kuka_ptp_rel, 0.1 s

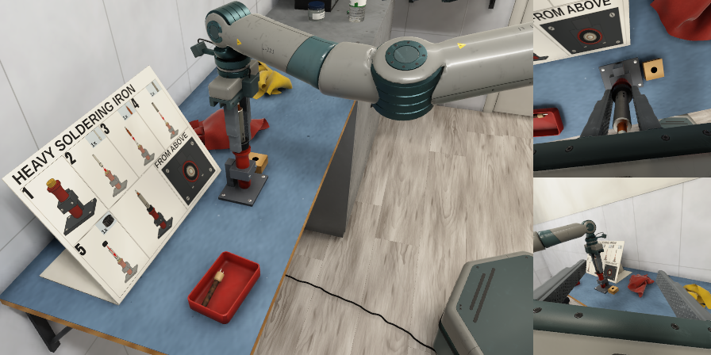R joints 55 45 -65 131 16 -30 -111, 602 -2 332, 60 80 -7, 75 -59 -29, 128. L joints 75 40 -63 50 70 -95 -165, 752 482 139, 0 0 -100, 15 -99 0, 35. Torso joints 762. Camera 225 1134 721, 45 -63 -64, -83 -55 -4

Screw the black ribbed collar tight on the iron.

L: GRIP(25.0)
